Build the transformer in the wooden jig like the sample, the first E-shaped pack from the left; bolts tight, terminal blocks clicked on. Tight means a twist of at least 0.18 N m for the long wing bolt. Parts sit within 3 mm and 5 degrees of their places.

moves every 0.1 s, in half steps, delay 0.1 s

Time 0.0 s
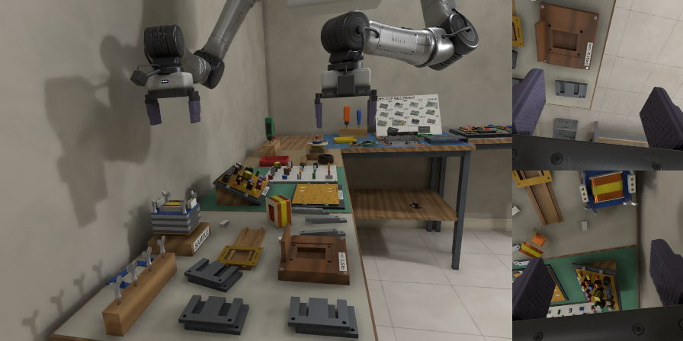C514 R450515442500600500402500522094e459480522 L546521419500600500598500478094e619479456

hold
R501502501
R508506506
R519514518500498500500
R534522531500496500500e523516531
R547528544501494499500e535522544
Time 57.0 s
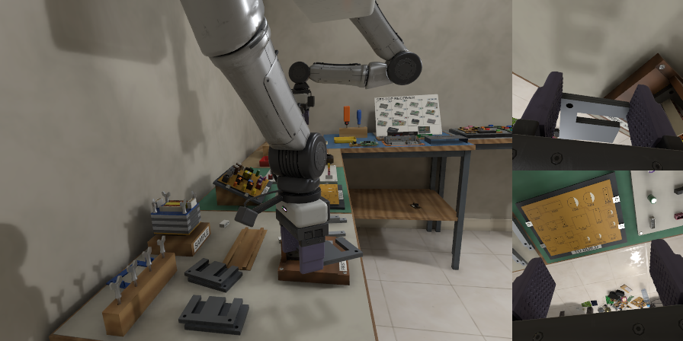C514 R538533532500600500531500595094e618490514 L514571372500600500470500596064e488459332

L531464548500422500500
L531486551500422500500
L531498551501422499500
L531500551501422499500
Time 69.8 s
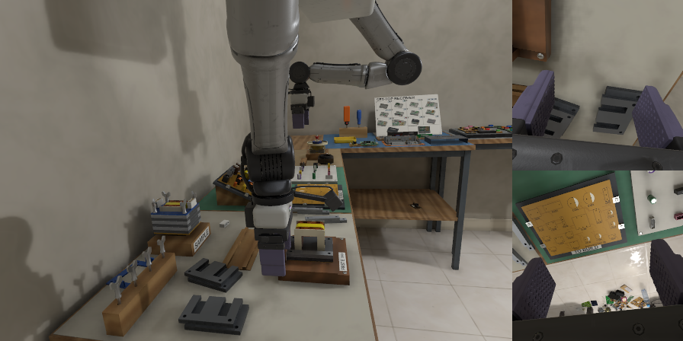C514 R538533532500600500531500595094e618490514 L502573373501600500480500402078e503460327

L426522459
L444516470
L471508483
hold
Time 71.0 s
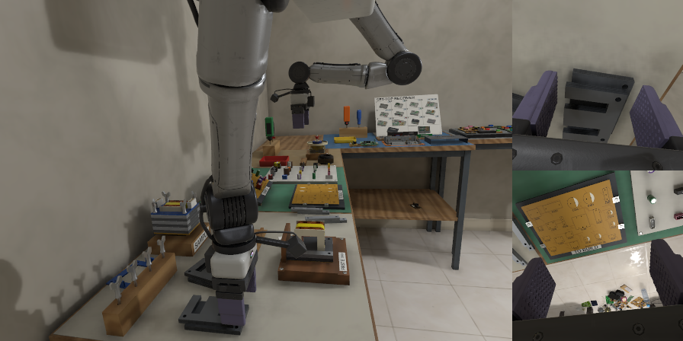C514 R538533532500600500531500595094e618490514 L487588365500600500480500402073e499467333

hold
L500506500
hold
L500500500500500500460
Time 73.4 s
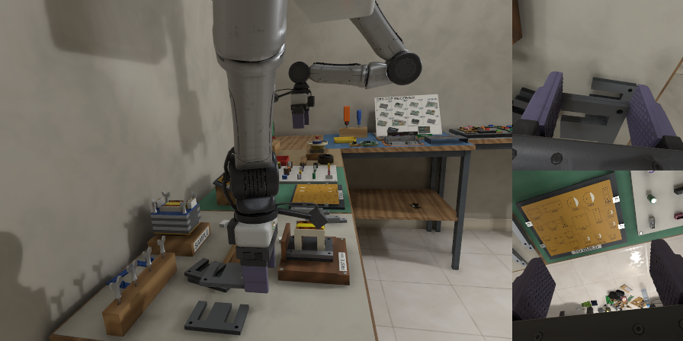C514 R538533532500600500531500595094e618490514 L498576371500600499480499402064e502460327

L596456545500502500500
L596458545
L595460543
L590478542
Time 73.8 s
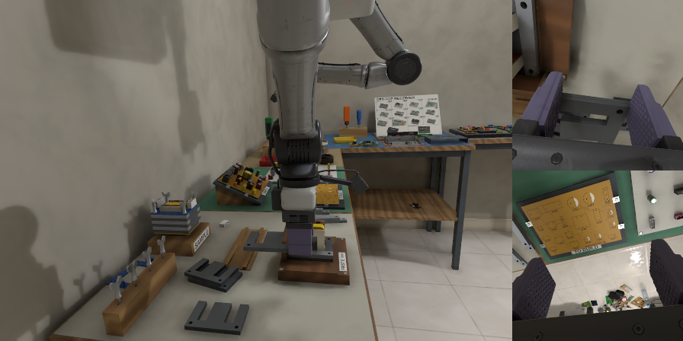C514 R538533532500600500531500595094e618490514 L518566380500600499479499402064e510460325

L581506537
L554548526e537550528
L526578514
L504582504
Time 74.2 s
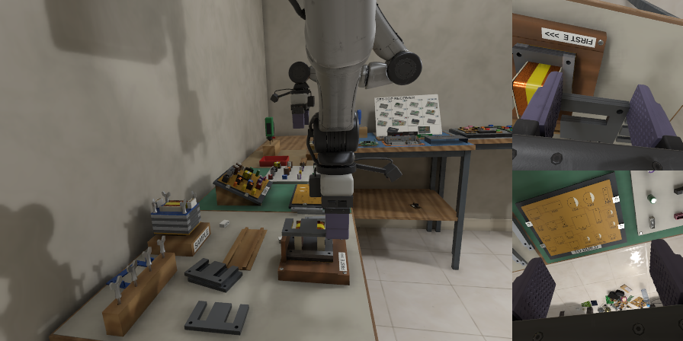C514 R538533532500600500531500595094e618490514 L534567387501600499479499402064e519467328

L500564500
L499534499
hold
hold
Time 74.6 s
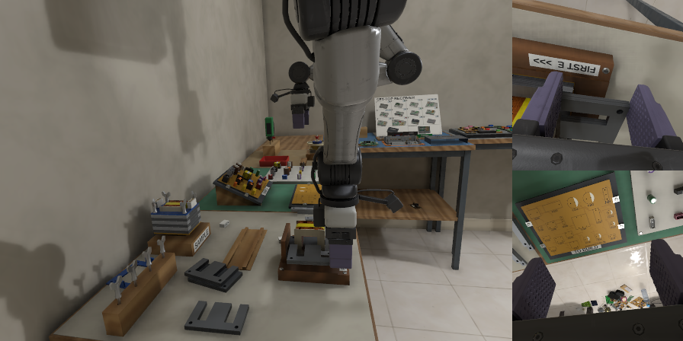C514 R538533532500600500531500595094e618489514 L535581388501600499479500402064e522475334

hold
L496506504501502501500
L491512511
L491510514
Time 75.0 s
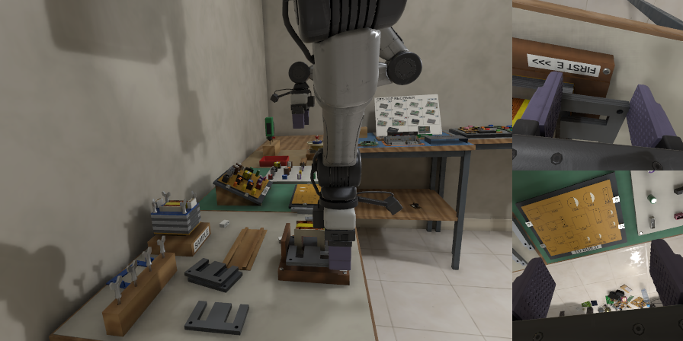C514 R538533532500600500531500595094e618489514 L535581388500600500478500402064e522475334

L495504513
L500500511
L502498517
L506498530
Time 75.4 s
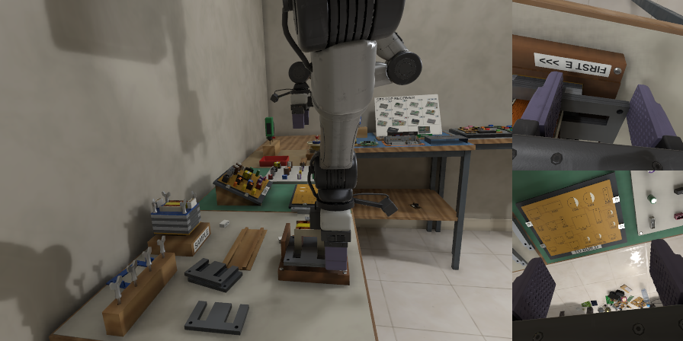C514 R538533532500600500531500595094e618489514 L534583391500600500478500402064e522477336

L510498540
L508498541
L507498537e502520520
L505500526
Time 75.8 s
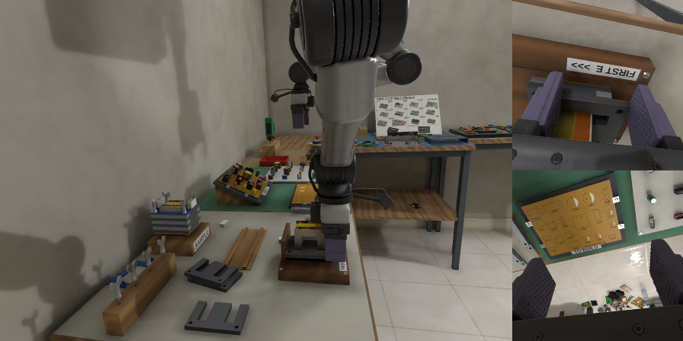C514 R538533532500600500531500595094e618489514 L535583399500600500478500402064e524481339

L504500519
hold
L501498504
hold
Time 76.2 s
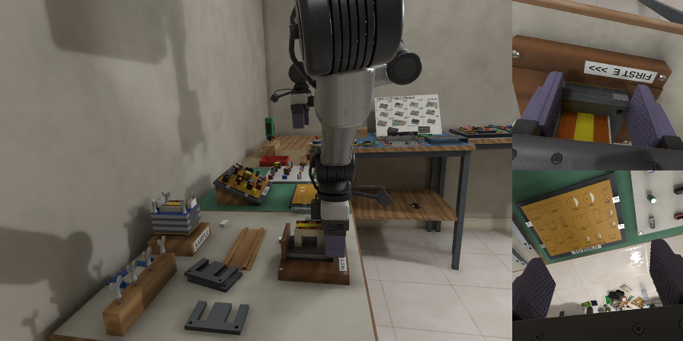C514 R538533532500600500531500595094e618489514 L536583402500600500478500402064e524483342

hold
L500500500500500500510
L500500500500500500506
hold
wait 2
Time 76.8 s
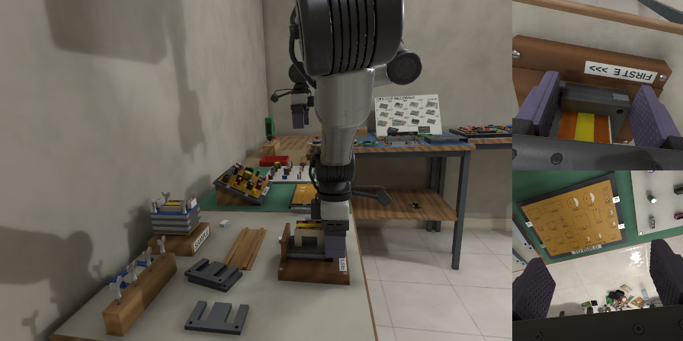C514 R538533532500600500531500595094e618489514 L536583402500600500478500402074e524483342

hold
hold
hold
L513484496
L524468497500500500482
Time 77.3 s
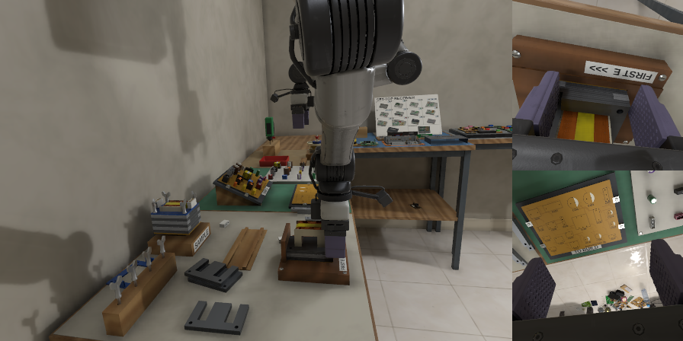C514 R538533532500600500531500595094e618489514 L536583402500600500478500402070e524483342

L534466513500498500500
L533476538500496500500
L530488570500494500500
L526494590500492500500
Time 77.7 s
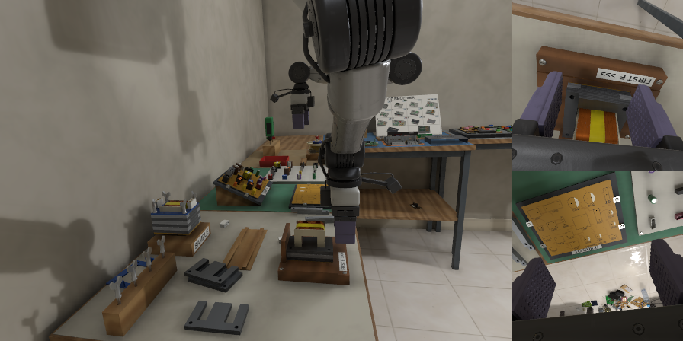C514 R538533532500600500531500595094e618489514 L542577407500600500480500402060e528482341

L526498604500492500500e533554568
L526500610500492500500e533554576
L526500613500492500500e535550582
L526500610500490500500e539544586
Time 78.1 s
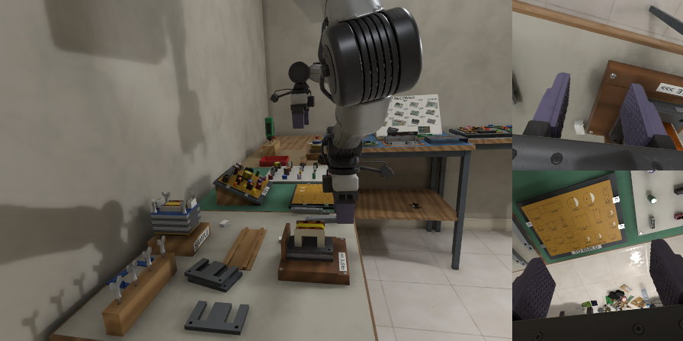C514 R538533532500600500531500595094e618490514 L547577425500600500485500401052e535492354

L526498610500490500500e536540589
L523498607500492500500e534534589
L521500590500494500500e528526577
L515500566500494500500e521516557
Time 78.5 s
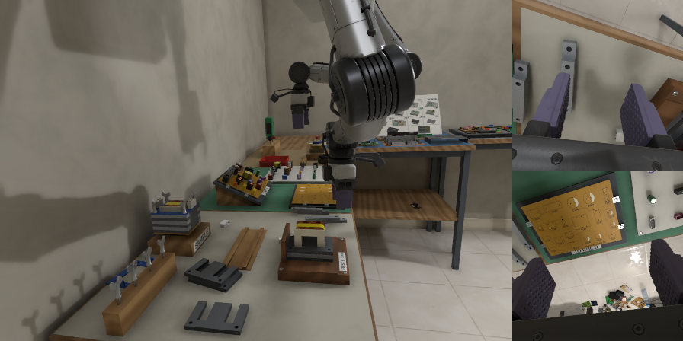C514 R538533532500600500531500595094e618489514 L553576450500600500492500400052e542501372

L509500533
hold
hold
hold
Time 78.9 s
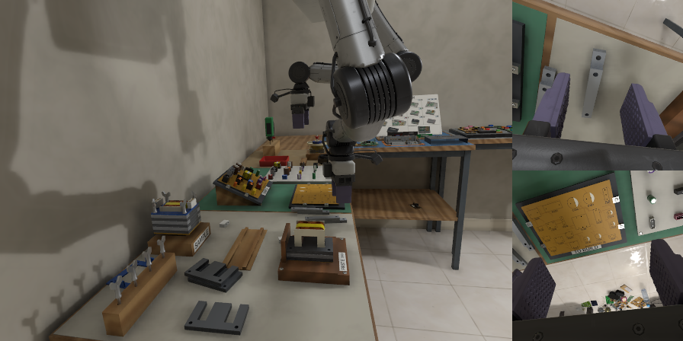C514 R538533532500600500531500595094e618489514 L554576457500600500494500400052e545503380

L500524500500500500473
L497546500
L497554500
L497548500
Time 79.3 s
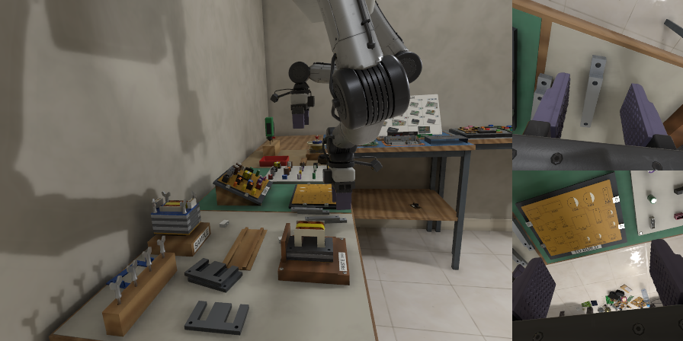C514 R538533532500600500531500595094e618489514 L554582457500600499494499400052e545503382

L500540500
L500530500
L499518499
hold
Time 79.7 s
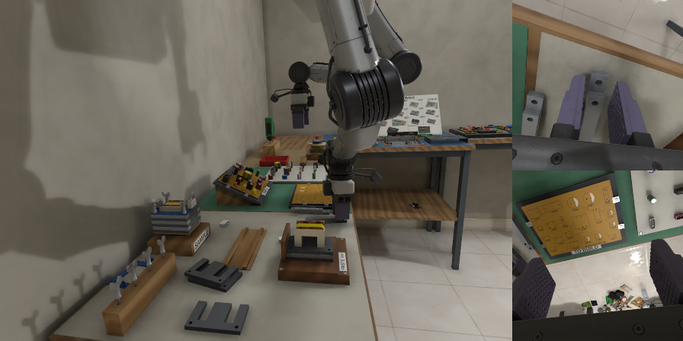C514 R538533532500600500531500595094e618489514 L554590457500600499494499400025e545504386

L500500500
L501498501501500499475
hold
hold
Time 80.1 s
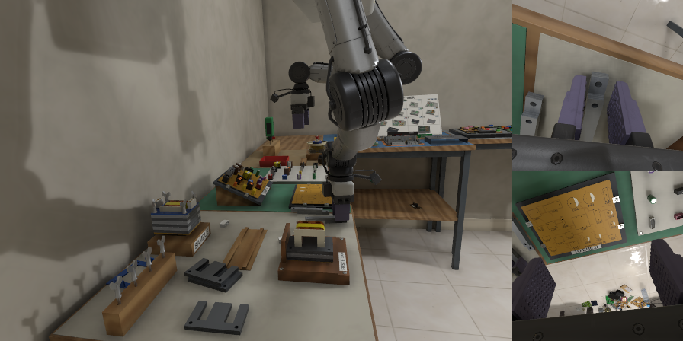C514 R538533532500600500531500595094e618489514 L554590457501600500494500400025e544504386

hold
hold
hold
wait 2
L497486491e492498486
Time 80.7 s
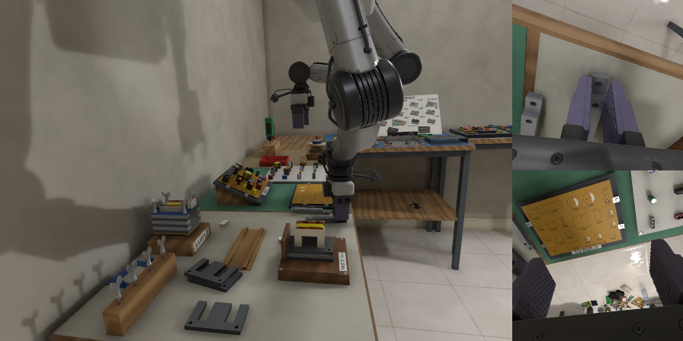C514 R538533532500600500531500595094e618489514 L554590457501600500494500400015e544504386

L494472479500502500500
L486464453500506500500
L481462433500508500500
L475460420500508500500
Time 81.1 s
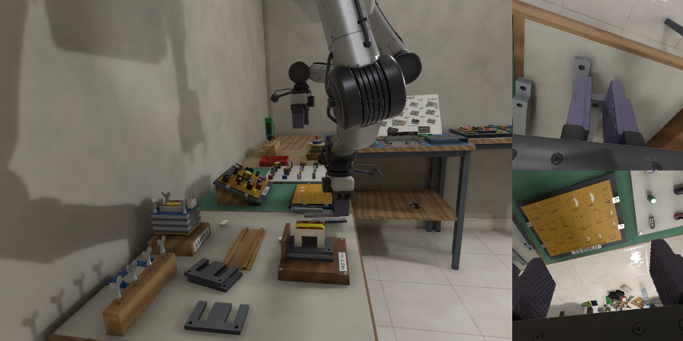C514 R538533533500600500531500595094e618489514 L552585450501600500491500400015e543503379

L473458416499508499500e466468414
L472458414499508499500e461464414
L473458413500508500500e462458415
L473460416500508500500
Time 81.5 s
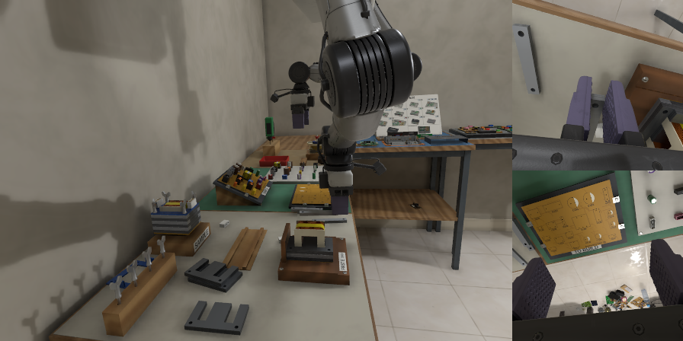C514 R538533532500600500531500595094e618489514 L547577435502600500486500401015e536497362

L476466418500508497500
L476490427500508497500
L478516436500508500500
L489538461
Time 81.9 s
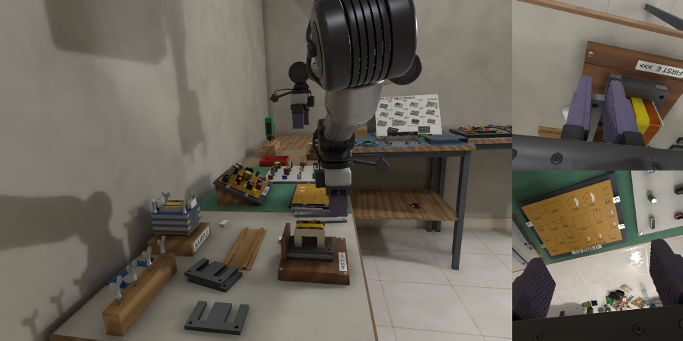C514 R538533532500600500531500595094e618490514 L542572417503600500480501402015e530487347

L496542484
L500528500
L499510501
hold
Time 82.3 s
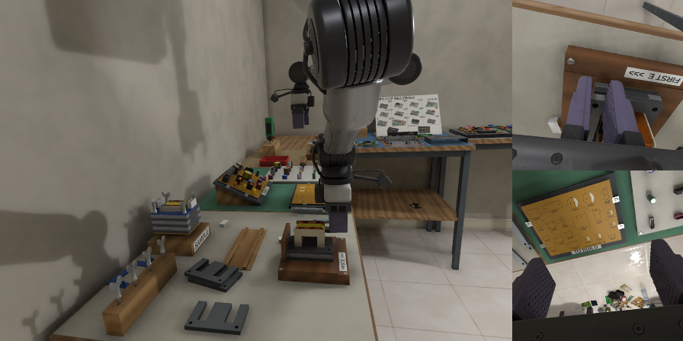C514 R538533532500600500531500595094e618490514 L541578413503600500478501402015e528487346

hold
L494510497
L487518495
L486516494
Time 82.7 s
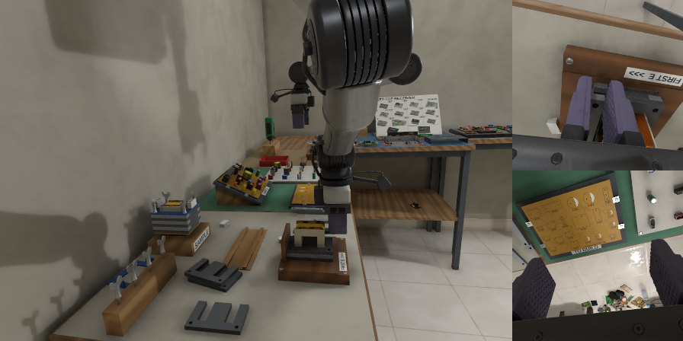C514 R538533532500600500531500595094e618490514 L540580413503600500478500402015e528487346

L489508497500500500510
L494502497500500500507
hold
hold
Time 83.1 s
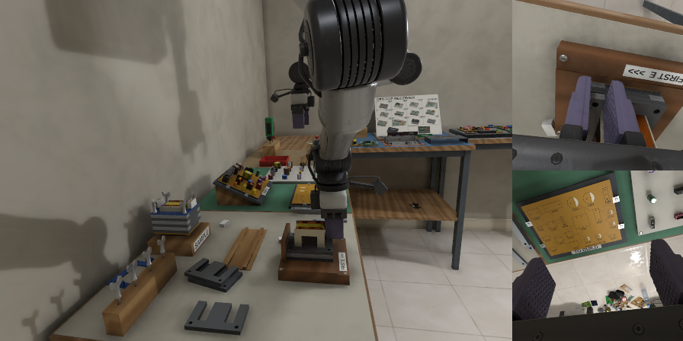C514 R538533532500600500531500595094e618490514 L538581412503600500478501402021e527487347

hold
hold
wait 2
L513482496e499494493
L524462494500502500540e501484483
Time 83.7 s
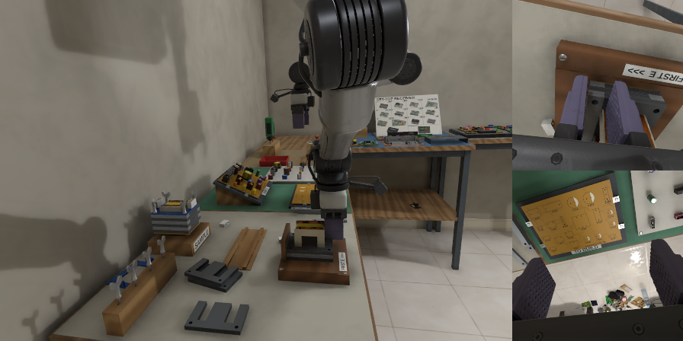C514 R538533532500600500531500595094e618490514 L538581412503600500479501402022e527487346

L522444491499510499540
L504438493499520499540
L475450496500540500540
L451468497501560501540
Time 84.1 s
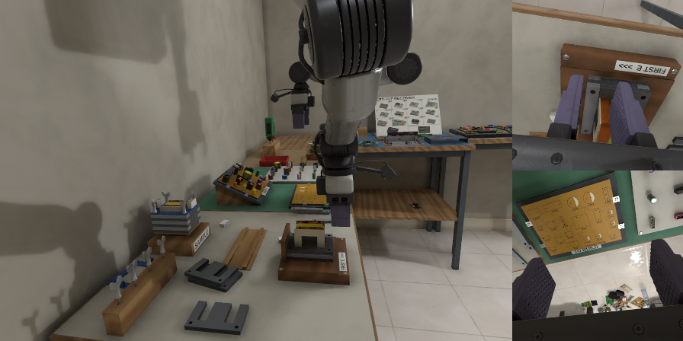C514 R538533532500600500531500595094e618489514 L541571411503600499472500404034e526483342

L434486496501574501535
L428496496500580500500
L428500496500584500500e416490507
L428500496500584500500
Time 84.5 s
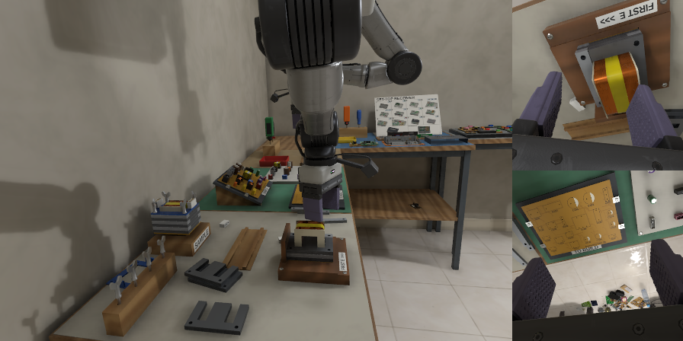C514 R538533532500600500531500595094e618489514 L529567410502600499430500428070e513481341

L428500496500582500500
L429502495500582500500
L429502495500582500500
L428500496500582500500
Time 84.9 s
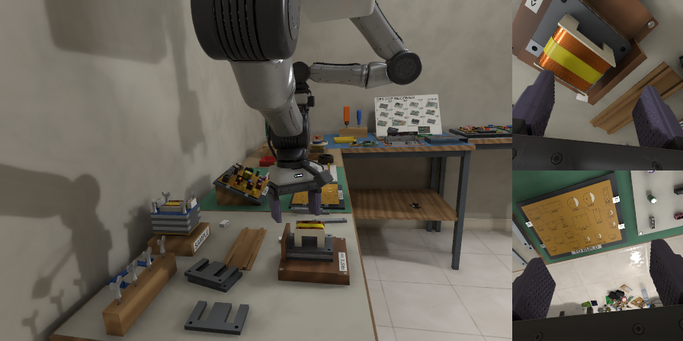C514 R538533532500600500531500595094e618489514 L517567409501600498404500472078e497478342

L428500496500582500500
L429502497501582499500e436474513
L431504496501584499500
L428506496500584500500
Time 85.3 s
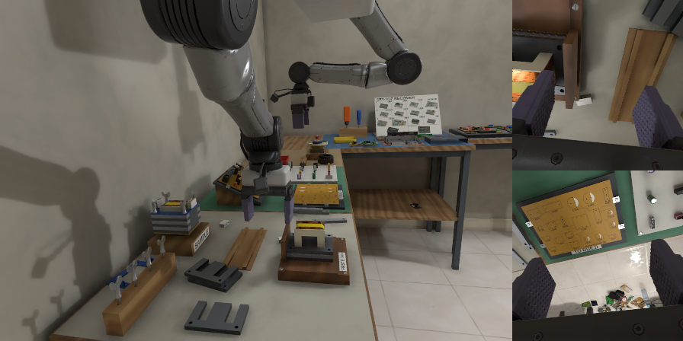C514 R538533532500600500531500595094e618489514 L500567408500600498407501537078e485473344

L429508495500582500500
L429508497501582499500
L428506496501582499500
L429506497500582500500
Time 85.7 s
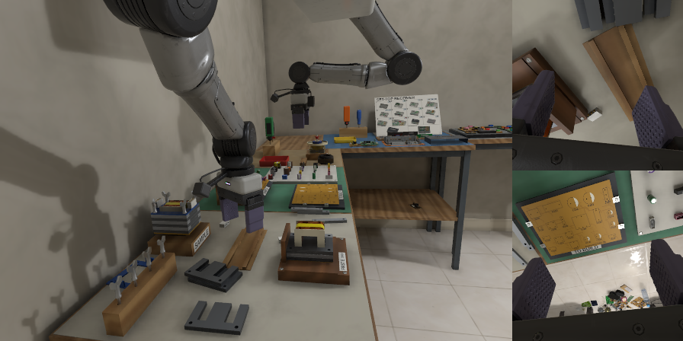C514 R538533532500600500531500595094e618489514 L487569407500600499437501578078e474468348

L429508497500584500500e447472531
L429508497500584500500e445472535
L428508496500582500500e446470536
L432510495500580500500e452474536
